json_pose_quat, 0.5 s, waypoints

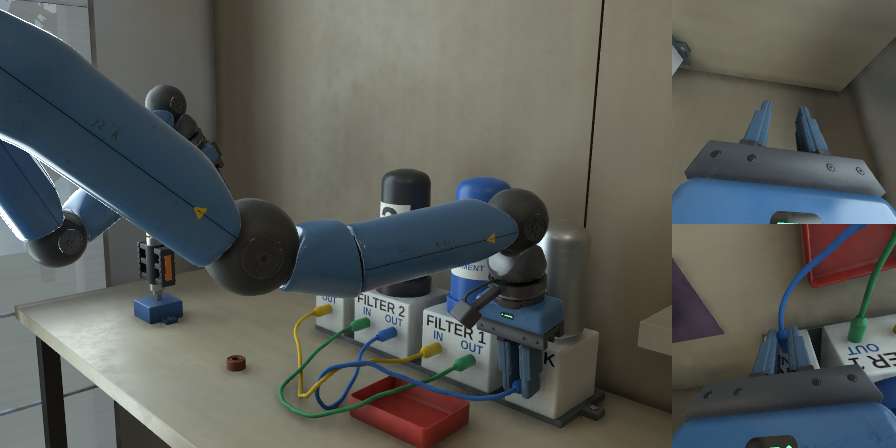R 693 -314 58, 18 4 -98, -18 98 1, 16. L 564 390 219, 51 15 -85, -19 98 6, 36. Base. Camera 85 -827 410, 52 83 -19, 85 -53 1
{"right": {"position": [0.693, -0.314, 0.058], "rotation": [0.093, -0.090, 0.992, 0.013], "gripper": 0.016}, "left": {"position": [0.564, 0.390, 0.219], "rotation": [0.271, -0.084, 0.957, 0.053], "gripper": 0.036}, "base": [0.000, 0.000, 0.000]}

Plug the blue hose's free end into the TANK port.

{"right": {"position": [0.707, -0.313, 0.058], "rotation": [0.112, -0.090, 0.990, 0.009], "gripper": 0.000}, "left": {"position": [0.571, 0.390, 0.215], "rotation": [0.268, -0.084, 0.958, 0.053]}, "base": [0.001, 0.000, 0.002]}
